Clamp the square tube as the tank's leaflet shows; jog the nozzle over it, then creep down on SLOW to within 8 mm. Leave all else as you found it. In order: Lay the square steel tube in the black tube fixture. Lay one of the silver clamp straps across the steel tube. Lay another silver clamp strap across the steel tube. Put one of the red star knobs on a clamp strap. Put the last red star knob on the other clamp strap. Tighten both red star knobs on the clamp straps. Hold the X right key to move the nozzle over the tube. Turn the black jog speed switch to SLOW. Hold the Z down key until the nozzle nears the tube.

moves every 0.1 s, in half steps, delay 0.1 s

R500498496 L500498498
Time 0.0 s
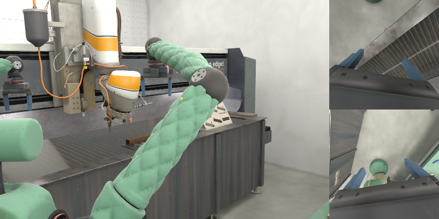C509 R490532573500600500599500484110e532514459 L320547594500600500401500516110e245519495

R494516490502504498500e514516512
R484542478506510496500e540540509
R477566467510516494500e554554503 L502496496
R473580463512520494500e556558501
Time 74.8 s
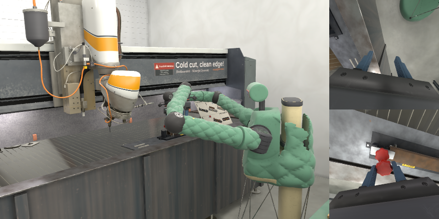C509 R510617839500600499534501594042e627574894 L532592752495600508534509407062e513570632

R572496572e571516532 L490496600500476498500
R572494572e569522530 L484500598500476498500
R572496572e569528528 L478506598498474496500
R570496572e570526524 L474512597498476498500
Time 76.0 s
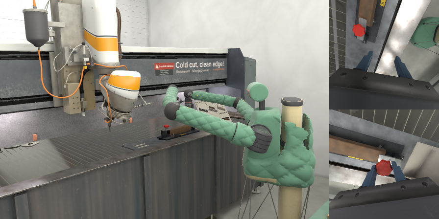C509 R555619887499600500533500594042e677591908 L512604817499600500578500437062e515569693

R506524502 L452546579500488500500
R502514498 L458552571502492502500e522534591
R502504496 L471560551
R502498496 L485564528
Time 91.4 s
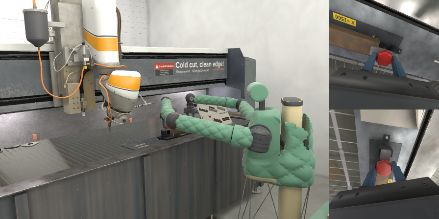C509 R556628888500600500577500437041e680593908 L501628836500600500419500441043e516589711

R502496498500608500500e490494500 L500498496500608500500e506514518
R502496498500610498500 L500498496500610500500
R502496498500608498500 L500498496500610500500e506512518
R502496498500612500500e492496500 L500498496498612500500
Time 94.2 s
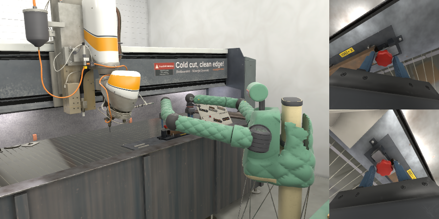C509 R556628888500600501550500414052e679593908 L501628836500600500404500473052e516590711

R500498498498390500500 L500498498500388500500
R500496496500390500500 L500496496500390500500e508496514
R502496496500390500500 L502496496502390500500
R502496498500390500500e490498500 L502494498502390502500
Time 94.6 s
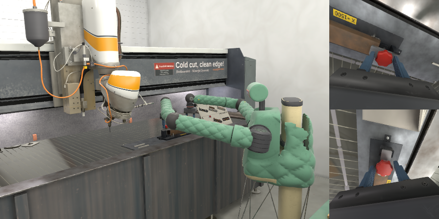C509 R556628888500600500598500480052e679594909 L501628836500600499455500411052e516587711

R502496498500390500500 L502496498500390500500
R502494496500388500500 L502496498500390500500e508498516
R502498498500390500500 L502498496500390500500
R500496498500392500500 L502496496500390500500e508496514
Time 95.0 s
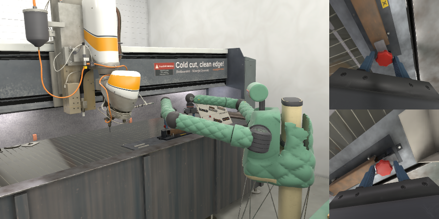C509 R557628888500600500581500559052e679594909 L501628836500600499536500407052e516585711

R500496498500398500500 L502498498502396500500
R500496496500436500500 L500496498502436502500
R502496496500476500500 L500496496500478500500
hold
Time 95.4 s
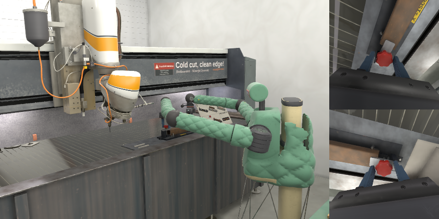C509 R556628888500600500534500594052e679595909 L501628836500600500583500444052e517584710

L502496498500500500500
hold
R502496498500508500460 L502496498500508500460
R502496498500546500460e492492500 L502496498500546500460e506510516
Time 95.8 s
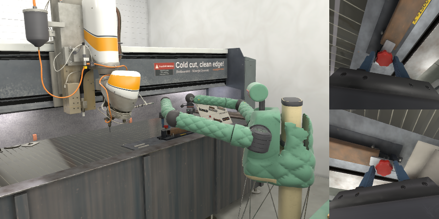C509 R557628888500600500534500594052e679595909 L501628836500600500582500443052e517584711

R500496498500588500460 L502498498500588500460
R500494496500608500460 L500496496500608500460e504520516
R500496498500612500490e492498500 L500496496500612500490
R500496498502608500490 L500496498500608500490
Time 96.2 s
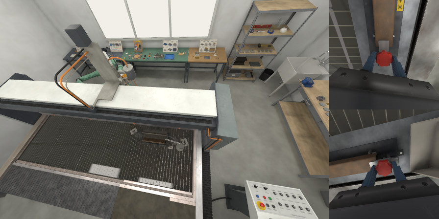C560 R051963644500600501406500533043e000928728 L126963632501600500556499583043e215921721

R500496503499610502490e505494494 L502496501500608500490e484520492
R500496503500612500500 L502496501500610500500
R500496503500608500500 L502496501500610500500e484520492
R500496503499608502500 L502496501500610500500
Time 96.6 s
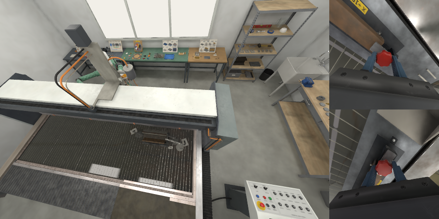C560 R051963644500600500461500592043e000928728 L126963632500600500599500515043e215923721

R500496503500610500500e505496494 L502496501500610500500e482516493
R500496503500610500500 L502496501500610500500
R500496503499610502500 L502496501500610500500e482512493
R500496503500608500500 L502496501500608500500
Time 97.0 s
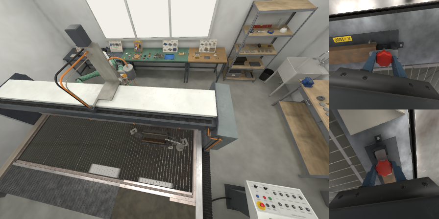C560 R051963644500600500543500591043e000927728 L126963632500600500577500436043e216925720

R500496503500610500500e508490494 L502496501500608500500
R500496503502610501500 L502496501500610500500e481514492
R500496503500608500500 L502496501501610498500
R500496503500610500500 L502496501501610498500e479510494
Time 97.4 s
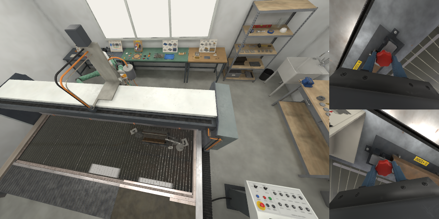C560 R051963644500600500596500530043e000926729 L126963632500600500504500400043e215927720

R500496503500610500500 L500496503500610500500
R500496503500610500500 L502496501500608500500e482512493
R500496503500612500500 L502496501500612500500
R500496503500608500500 L502496501500610500500e482512493
